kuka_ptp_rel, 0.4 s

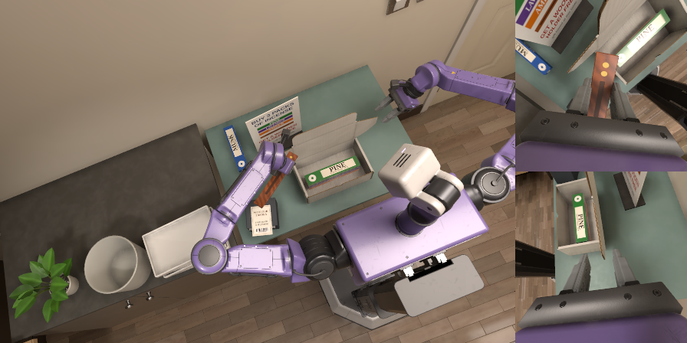R joints 97 72 75 113 107 67 -80, 459 -181 223, 1 67 -74, 100 -2 0, 40. L joints 140 68 46 131 81 82 -24, 409 214 261, 13 -18 -98, -83 -56 -1, 34. Torso joints 821. Base. Camera -43 282 1488, 36 2 -93, -36 -92 -16

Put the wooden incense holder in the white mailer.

R: PTP_REL {A1 -0.06, A2 -0.16, A3 -0.11, A4 -0.15, A5 0.06, A6 -0.16, A7 -0.04}
L: PTP_REL {A1 -10.60, A2 -17.43, A3 7.07, A4 -1.68, A5 3.24, A6 -11.64, A7 5.77}
L: GRIP(31.3)
